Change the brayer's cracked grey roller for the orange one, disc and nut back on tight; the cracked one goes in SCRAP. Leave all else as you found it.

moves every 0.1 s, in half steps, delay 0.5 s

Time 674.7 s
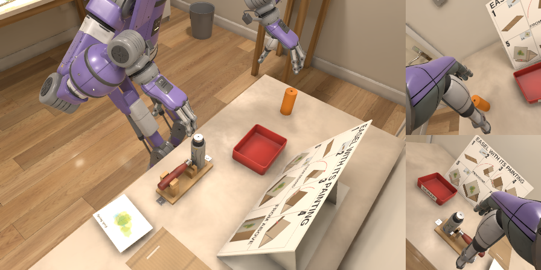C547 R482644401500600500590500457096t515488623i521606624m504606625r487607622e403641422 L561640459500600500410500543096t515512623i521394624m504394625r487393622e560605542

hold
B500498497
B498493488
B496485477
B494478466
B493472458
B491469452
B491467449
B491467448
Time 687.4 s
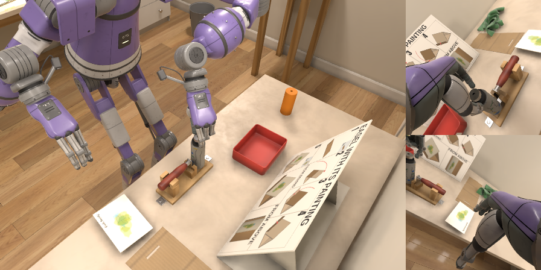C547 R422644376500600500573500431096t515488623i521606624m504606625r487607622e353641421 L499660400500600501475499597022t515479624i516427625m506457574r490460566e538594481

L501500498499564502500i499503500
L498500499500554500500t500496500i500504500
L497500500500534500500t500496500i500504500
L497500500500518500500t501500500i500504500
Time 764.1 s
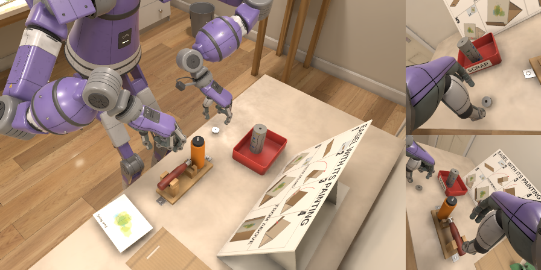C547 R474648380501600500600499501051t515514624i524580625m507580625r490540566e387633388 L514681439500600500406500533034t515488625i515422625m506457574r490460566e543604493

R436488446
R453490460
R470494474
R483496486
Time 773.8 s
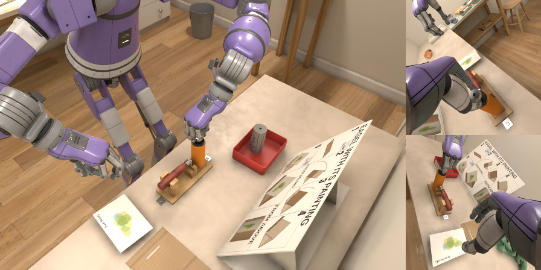C547 R444641355500600500600500501051t515514624i524580625m507580625r490540566e365620391 L499659400500600499583500556010t515471624i515437625m506455563r489457556e538602482

L501500498500440500500t500506500i500493500m500502504r500502504
L503500500500428500500m500501506r500501505e527456536
L500500500500424500500r500500506
L500498500500424500500m500500506r501501506
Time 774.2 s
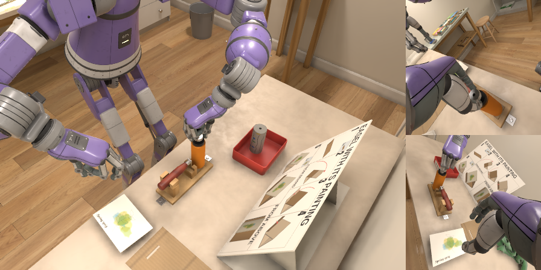C547 R444641354500600500600500501051t515514624i524580625m507580625r490540566e365620391 L498659400500600499594501535013t515473624i515435625m506455563r489457556e535605478

L499500502499430502500m500500506e505448504
L500498500499432502500r501502504
L499500502500426500500
L501500498500418500500m500500501r500500501
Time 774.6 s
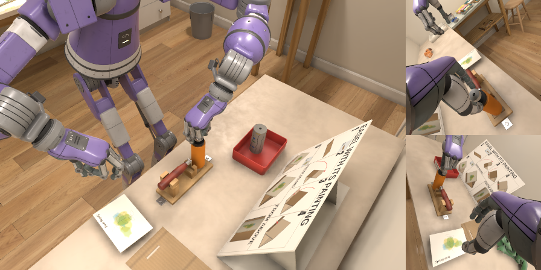C547 R444641355500600500600500501051t515514624i524580625m507580625r490540566e365620391 L499660400500600500572500569021t515478624i515429625m506456566r489459559e539601484

L501498496499410502500
L500500497499400502500e472520453
L501500498498396499500
L501500498500392497500e447518429
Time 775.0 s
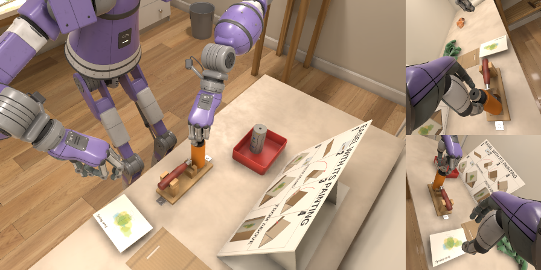C547 R444641355500600500600500501051t515514624i524580625m507580625r490540566e365620391 L499660400500600500527500596023t515479624i515427625m506456573r490460565e541590486

L500498500500390500500
L499500502502392501500e434524433
L499502502503392500500t501495500i500505500
L500500500501392498500
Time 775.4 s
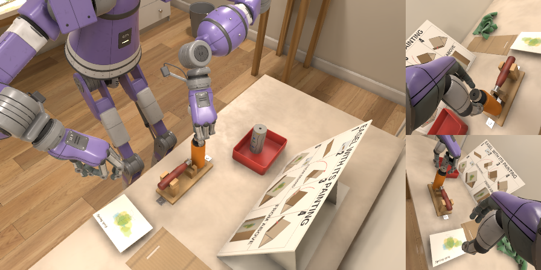C547 R444641355500600500600500501051t515514624i524580625m507580625r490540566e365620391 L499660400499600500464500593023t515479624i515427625m506456574r490460566e538594480

L499502502503398500500t500495500i499505500e431528452
L499502502502416501500t500496500i500505500e446504462
L499502502500442500500t500496500i500505500e462488473
L499500502500466500500t500496500i501506500
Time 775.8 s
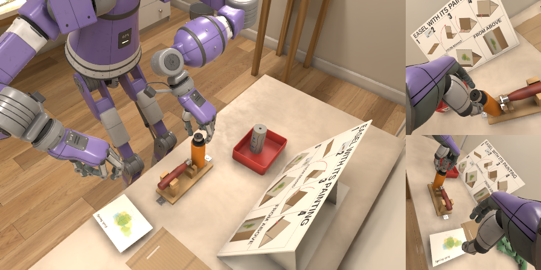C547 R444641354500600500600500501051t515514624i524580625m507580625r490540566e365620391 L499659400499600499409500541023t515479624i515427625m506456574r490460566e526598467

L500498500500484500500t500495500i501506500e488492492
L500500500500494500500t500498499i500503499
Lt501493498i501507498m500500499r500500499
Lt501488496i501512496m500500497r500500497
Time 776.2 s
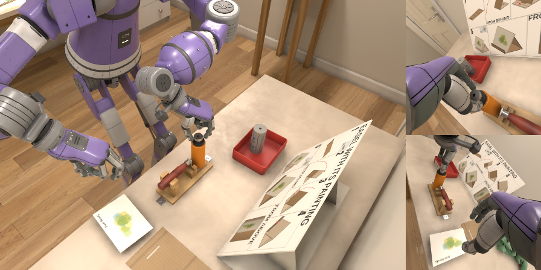C547 R444641354500600500600500501051t515514624i524580625m507580625r490540566e365620391 L499659400500600500404500471014t515474624i515433626m506456574r490460566e513603456

Lt502487496i502513496
Lt502486497i502513496m500500497r500500497
Li502513496m500500497r500500497
L498500499m500500497
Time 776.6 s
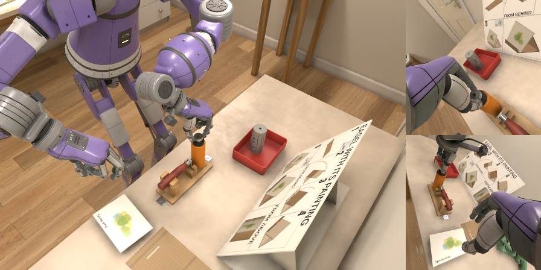C547 R444641354500600500600500501051t515514624i524580625m507580625r490540566e365620391 L499659400500600499411500455011t515472625i516436626m506456574r490460566e509601454

Lm500500497r500500497
hold
Lm500500497r500499497
hold
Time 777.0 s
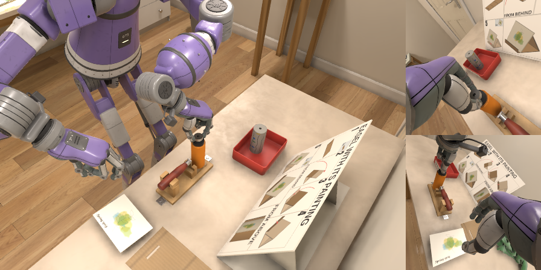C547 R444641354500600500600500501051t515514624i524580625m507580625r490540566e365620391 L499659400500600499411500455009t515471624i516437626m506456571r490460562e509601454

hold
L500498500500512500500m500500497r500499498
L500498500502528501500
L500500500503556500500
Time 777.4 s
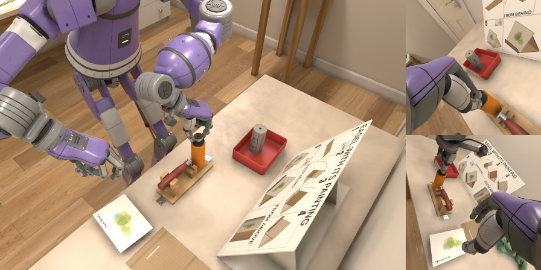C547 R444641355500600500600500501051t515514624i524580625m507580625r490540566e365620391 L499659400500600499411500455009t515471625i515437626m507456567r490460559e509601454

L500500500500584500500
L500500500500600500500e568496547
L500500500500604500500
L500500500500604500500t499487496m500499500r499499500e569498561
